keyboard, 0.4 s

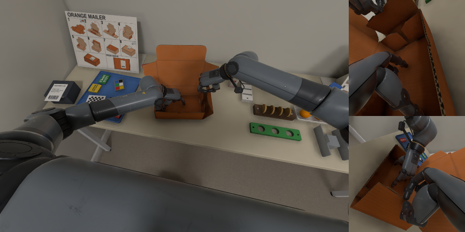R 148 539 450, 3 98 18, -99 1 16, 0, tips 17 30 108, 24 46 108, 6 45 63, -14 43 57. L -1 657 450, 1 100 6, -93 3 -37, 72, tips 17 16 120, 29 -103 124, 6 -44 75, -13 -40 67. Base. Camera 672, 0 87 50, 100 0 0

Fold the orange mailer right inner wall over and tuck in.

R> d31 r2 z7 thumb 0 -7 1 index 1 8 1 middle 0 -1 2 ring 0 -1 1 L> x15
